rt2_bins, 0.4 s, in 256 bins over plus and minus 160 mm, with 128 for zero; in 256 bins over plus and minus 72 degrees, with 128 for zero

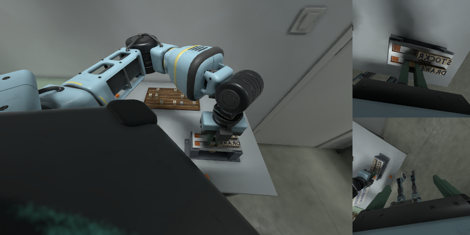R 402 -158 394, 0 0 -100, 0 -100 0, 110. L 394 123 115, 0 1 -100, 72 -69 -1, 14. Base. Head 50 51. Camera 173 58 478, 41 48 -78, 76 -65 0

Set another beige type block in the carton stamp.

0 128 128 128 128 128 128 0 129 128 126 128 128 128 255 128 128 128 128 128
